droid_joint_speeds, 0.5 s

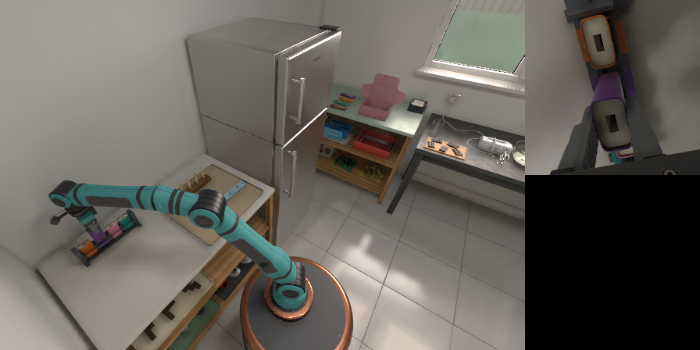R joints -47 30 62 1 87 119, 670 648 925, -1 1 -100, 96 29 -1, 27. Base. Camera -299 444 1835, 59 -45 -67, -60 -80 0

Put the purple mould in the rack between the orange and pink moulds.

[0.00, 0.00, 0.15, 0.00, -0.15, 0.00, 0.53, 0.000, 0.000, 0.000]
